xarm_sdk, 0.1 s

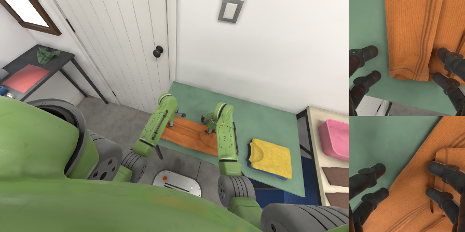R 491 -71 821, 18 11 -98, -82 -54 -21, 50, tips 18 -33 146, 18 33 147, -18 33 146, -18 -33 147. L 471 157 820, 21 0 -98, -98 -1 -21, 70, tips 18 43 146, 18 -43 147, -18 -43 146, -18 43 146. Base. Camera 95 20 1565, 47 15 -87, 30 -95 0
right.set_servo_cartesian([490.7, -70.5, 820.6, -167.8, -0.1, -56.7])
right.set_gripper_position(337)
right.move_thumb(18.3, -33.1, 146.4)
right.move_index(18.4, 33.0, 146.6)
right.move_middle(-18.4, 33.0, 146.5)
right.move_ring(-18.4, -33.0, 146.7)
left.set_servo_cartesian([471.3, 157.2, 819.9, -167.9, 0.0, -89.7])
left.set_gripper_position(475)
left.move_thumb(18.1, 43.2, 146.4)
left.move_index(18.4, -43.2, 146.8)
left.move_middle(-18.4, -42.9, 146.4)
left.move_ring(-18.4, 43.3, 146.2)
base.move(0.0, 0.0, 0.0)

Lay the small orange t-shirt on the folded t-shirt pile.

right.set_servo_cartesian([490.3, -70.8, 822.4, -168.1, -0.1, -57.5])
right.set_gripper_position(298)
right.move_thumb(18.3, -29.6, 146.4)
right.move_index(18.4, 29.0, 146.6)
right.move_middle(-18.4, 29.0, 146.5)
right.move_ring(-18.4, -29.0, 146.7)
left.set_servo_cartesian([471.7, 156.7, 821.8, -168.3, 0.1, -90.4])
left.set_gripper_position(419)
left.move_thumb(18.1, 37.2, 146.4)
left.move_index(18.4, -37.7, 146.8)
left.move_middle(-18.4, -36.9, 146.4)
left.move_ring(-18.4, 37.3, 146.2)
